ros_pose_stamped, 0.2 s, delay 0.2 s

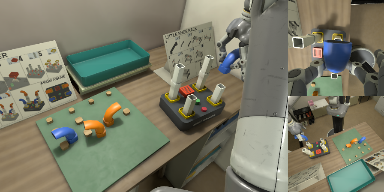R 679 -81 310, 2 0 -100, -75 -66 -2, 31, tips 0 -29 175, 30 98 176, 0 25 177, -30 104 173. Camera -29 191 706, 73 6 -69, 16 -98 8
pose: {position: {x: 0.6791, y: -0.0806, z: 0.3103}, orientation: {x: -0.910, y: 0.414, z: -0.010, w: 0.005}}
gripper: {position: 0.0309}
thumb: {thumb_x: 0.0000, thumb_y: -0.0293, thumb_z: 0.1753}
index: {index_x: 0.0303, index_y: 0.0980, index_z: 0.1755}
middle: {middle_x: 0.0000, middle_y: 0.0249, middle_z: 0.1770}
ring: {ring_x: -0.0303, ring_y: 0.1043, ring_z: 0.1726}

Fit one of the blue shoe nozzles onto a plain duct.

pose: {position: {x: 0.6789, y: -0.0791, z: 0.2384}, orientation: {x: -0.910, y: 0.414, z: -0.014, w: 0.004}}
gripper: {position: 0.0163}
thumb: {thumb_x: 0.0000, thumb_y: -0.0140, thumb_z: 0.1706}
index: {index_x: 0.0303, index_y: 0.0980, index_z: 0.1756}
middle: {middle_x: 0.0000, middle_y: 0.0028, middle_z: 0.1690}
ring: {ring_x: -0.0303, ring_y: 0.1042, ring_z: 0.1726}
